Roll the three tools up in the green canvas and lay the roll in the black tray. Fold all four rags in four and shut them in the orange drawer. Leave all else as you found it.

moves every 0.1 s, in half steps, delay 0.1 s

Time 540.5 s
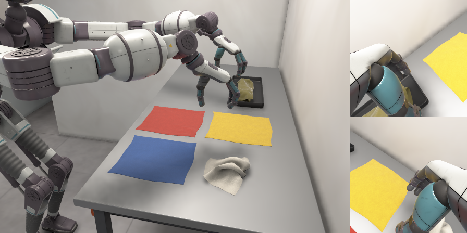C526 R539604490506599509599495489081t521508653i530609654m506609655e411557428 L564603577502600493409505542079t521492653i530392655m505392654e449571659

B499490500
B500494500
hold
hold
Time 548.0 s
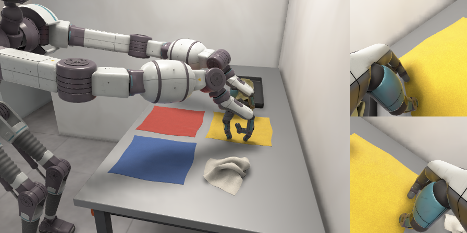C526 R562639490500600500597500476023t522527653i522588654m508554593e428572459 L575640545499600500403499524024t521473653i522412654m509446593e458583619

Rt501516497i502486497 Lt502480496i503518496
Rt501515496i502486497m500500496 Lt502482496i503518496m500500496
Rt501507498i501494499m500500496 Lt501491498i501508498m500500496
Rt500500501i500501501m500500496 Lt499500501i499499501m500500496
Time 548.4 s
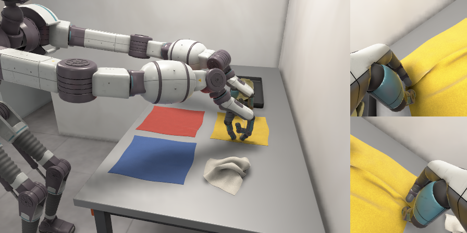C526 R562640490499600500597501476000t522544650i524573651m508553589e428573459 L575641545499600500403499524000t523454650i525429651m509446589e458583619

Rt499496502i499504502 Lt499503502
Rt499494502i499506502m500500501 Lt499506502i499494502m500500501
Rt499490503i498509503m500500503 Lt499510503i498490503m500501504
Rt499488502i498511503m500499505 Lt499513503i498488503m500500506
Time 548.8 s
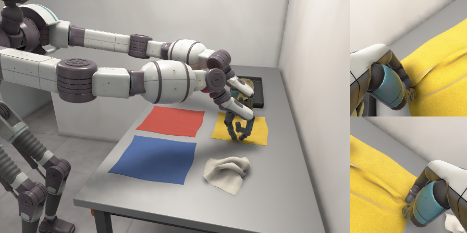C526 R562640490499600500597501476000t522544651i525572652m508553585e429573459 L575641545499600500403499524000t523454651i525428652m509446585e458583619

Rt499489502i498511503m500499504 Lt499512502i498489503m500499506
Rt500492501i499510502m500500503 Lt500509501i499491502m500500503
Rt500495501i498510502m500501502 Lt500507501i499492502m500500502
Ri498509502m500501502 Lt500503500i499493501
